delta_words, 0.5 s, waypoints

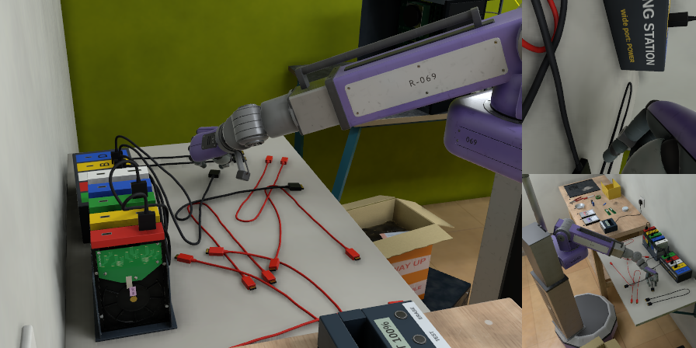R -100 568 1234, 12 68 72, -99 4 12, 11, tips 15 26 122, 15 69 123, 6 36 87, -9 31 78, -18 33 70. Base. Camera 604, 1 43 90, 100 -2 0

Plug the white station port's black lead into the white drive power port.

R right 2 down 25 away 8t500500500i500500500m500499499r500500499l500500500 B500500500
